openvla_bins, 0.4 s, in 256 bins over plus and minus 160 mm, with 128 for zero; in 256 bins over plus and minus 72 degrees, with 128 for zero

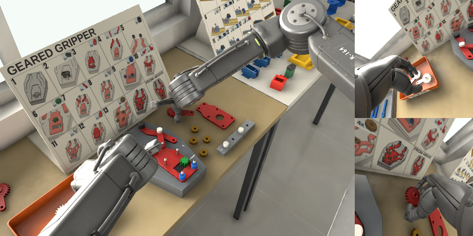R -6 -13 950, -1 69 72, -14 -72 68, 27, tips 13 13 91, 13 67 91, 5 38 53, -9 35 47, -18 35 43. L -152 146 641, -1 69 72, 86 37 -35, 26, tips 12 -20 105, 20 -58 105, 5 -59 105, -9 -34 55, -18 -33 50. Base. Camera 701, 1 -69 -72

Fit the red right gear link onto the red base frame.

129 124 95 129 98 97 36 128 128 128 128 128 128 128 128 128 128 128 128 128 128 128 128 128 128 128 128 128 83 128 128 128 128 128 128 128 128 128 128 128 128 128 128 128 128 128 128
